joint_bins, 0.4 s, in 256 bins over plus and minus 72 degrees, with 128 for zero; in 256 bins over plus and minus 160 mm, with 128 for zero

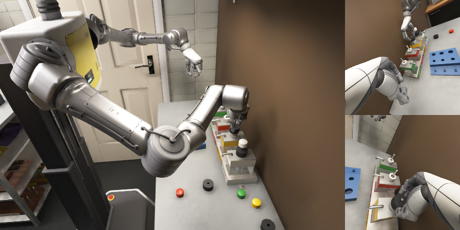R joints 53 34 -59 92 60 -54 3, 686 -39 1030, 0 0 -100, 53 85 0, 35, tips 14 23 134, 26 75 135, 6 75 136, -12 46 60. L joints 16 67 -20 122 72 -61 -3, 551 344 1099, 0 0 -100, -71 71 -1, 6, tips 17 -34 123, 18 -67 124, 7 -46 80, -11 -43 71. Torso joints 922. Base. Camera 431 -769 1615, -1 82 -57, 100 -3 -7

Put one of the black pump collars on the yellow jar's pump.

127 127 127 126 127 130 126 51 128 128 128 128 128 128 128 128 128 128 128 128 128 128 128 128 128 128 128 15 128 128 128 128 128 128 128 128 128 128 128 128 128 128 128 128
